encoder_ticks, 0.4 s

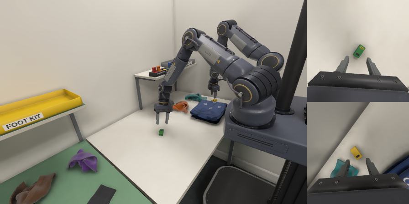R joints 0 51 -31 110 -45 12 -21, 412 -386 70, 5 -27 -96, -71 67 -22, 50. L joints -26 69 -36 87 -3 36 -15, 512 204 69, -3 27 -96, 45 87 22, 54. Torso joints 551. Base. Camera -5 784 563, 65 -65 -41, -73 -67 -9
2045,2625,1692,3300,1535,2190,1813,50,1753,2833,1642,3043,2016,2461,1882,54,551,0,0,2048

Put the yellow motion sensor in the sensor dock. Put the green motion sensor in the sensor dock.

2003,2670,1695,3265,1492,2286,1755,50,1775,2875,1672,2940,1962,2605,1780,48,551,0,0,2048
